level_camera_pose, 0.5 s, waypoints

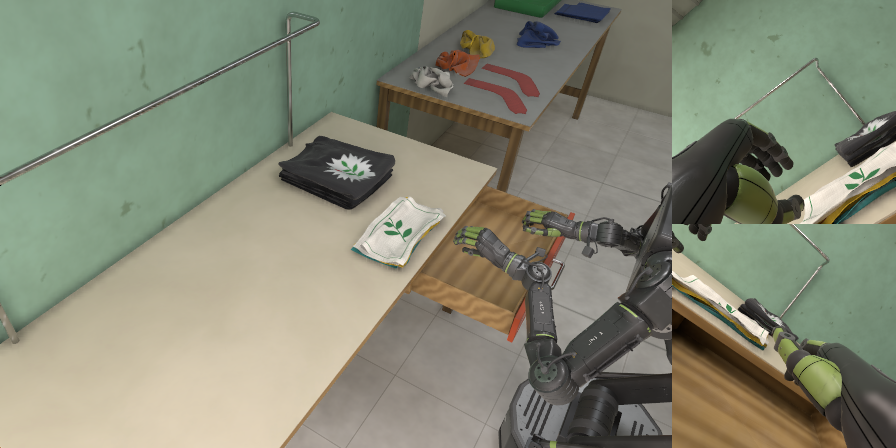R 645 1116 1321, -48 82 32, -68 -57 45, 0, tips 64 96 80, 23 78 105, 5 84 111, -14 77 105, -33 106 101. L 398 1039 1199, -65 54 53, 42 84 -34, 29, tips 15 -25 124, 21 -68 126, 4 -68 125, -12 -68 121, -28 -71 109. Base. Camera 1968, 2 63 77, 100 -3 0
R661779580452582532432443545000t500500500i500500500m500500500r500500500l500500500 L599760550435554553542584466029t500500500i500500500m500500500r500500500l500500500 B500500500

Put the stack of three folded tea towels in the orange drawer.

R645772587461588525426453548000t499501500 Lm500499500 B501500500
